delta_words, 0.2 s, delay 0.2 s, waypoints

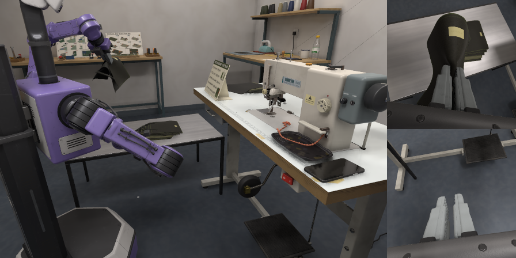R -173 567 1008, 73 64 24, 31 0 -95, 13. L -425 134 1246, 10 77 64, 99 0 -15, 8. Base. Camera 1127, -1 38 93, 100 1 0

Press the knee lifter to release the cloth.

R right 0 tipaway 0 L left 1 up 1 close 2
